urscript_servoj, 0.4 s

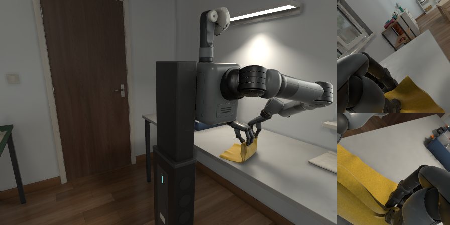R joints 73 39 -91 78 -63 51 110, 484 30 113, 3 -11 -99, -30 95 -12, 1, tips 18 43 122, 25 60 124, 6 60 125, -13 55 121. L joints 30 64 -81 132 10 -18 32, 346 -19 113, 11 -34 -93, -28 89 -36, 2, tips 16 -42 121, 25 -59 124, 6 -62 125, -13 -57 122. Torso joints 731. Base. Camera -528 -699 561, 47 84 -26, 87 -49 0
servoj([1.2702, 0.6726, -1.5808, 1.3529, -1.0975, 0.8921, 1.9191]) # right
rq_move(252) # right
set_thumb([0.018, 0.043, 0.122]) # right
set_index([0.025, 0.060, 0.124]) # right
set_middle([0.006, 0.060, 0.125]) # right
set_ring([-0.013, 0.055, 0.121]) # right
servoj([0.5188, 1.1111, -1.4133, 2.3102, 0.1784, -0.3061, 0.5572]) # left
rq_move(250) # left
set_thumb([0.016, -0.042, 0.121]) # left
set_index([0.025, -0.059, 0.124]) # left
set_middle([0.006, -0.062, 0.125]) # left
set_ring([-0.013, -0.057, 0.122]) # left
set_torso([0.731])
set_base([0.000, 0.000, 0.0000])

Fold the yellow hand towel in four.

servoj([1.3116, 0.5667, -1.6345, 1.3024, -1.1526, 0.8721, 2.0136]) # right
rq_move(255) # right
set_thumb([0.021, 0.068, 0.109]) # right
set_index([0.023, 0.041, 0.117]) # right
set_middle([0.006, 0.049, 0.121]) # right
set_ring([-0.013, 0.054, 0.121]) # right
servoj([0.2650, 1.1490, -1.2773, 2.2235, 0.0690, -0.0243, 0.5031]) # left
rq_move(255) # left
set_thumb([0.021, -0.067, 0.109]) # left
set_index([0.024, -0.043, 0.118]) # left
set_middle([0.006, -0.051, 0.121]) # left
set_ring([-0.014, -0.055, 0.121]) # left
set_base([0.000, 0.000, -0.0002])
